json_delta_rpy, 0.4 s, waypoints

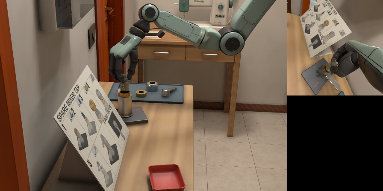R 601 354 181, 0 0 -100, 50 87 0, 16, tips 20 39 148, 30 73 150, 8 74 149, -13 50 69. Base. Camera -116 1730 790, 38 -83 -41, -91 -42 0

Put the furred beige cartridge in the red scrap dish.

{"arm": {"position": {"x": -51.2, "y": 53.1, "z": 20.3}, "rotation": {"roll": -0.3, "pitch": 0.2, "yaw": 0.9}, "grip": 0.01, "thumb": {"thumb_x": 0.5, "thumb_y": 9.5, "thumb_z": -2.5}, "index": {"index_x": -0.5, "index_y": -4.5, "index_z": -1.6}, "middle": {"middle_x": 0.0, "middle_y": -5.5, "middle_z": -2.1}, "ring": {"ring_x": -1.0, "ring_y": 2.2, "ring_z": -1.4}}, "base": {"forward": 0.7, "left": 0.0, "turn_left": 0.0}}
